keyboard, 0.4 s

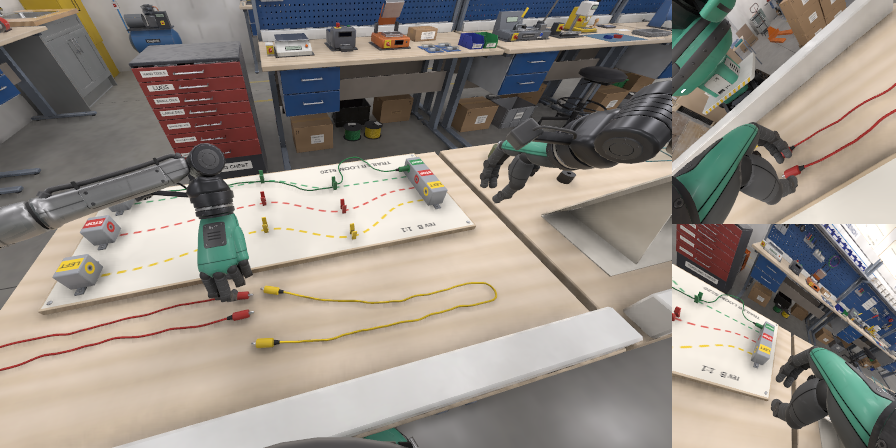R 301 300 374, -1 100 10, 1 -10 100, 24, tips 15 28 124, 24 66 125, 7 67 125, -10 41 66, -22 39 60. L -202 420 243, 0 100 -1, -23 1 97, 25, tips 15 -27 125, 24 -67 125, 6 -67 125, -10 -41 66, -22 -40 60. Base. Head 0 42. Camera 470, 0 73 69, 100 0 0

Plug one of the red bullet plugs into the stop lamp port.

L> d2 f30 s2 e6 x1 thumb 0 -1 1 middle 0 1 0
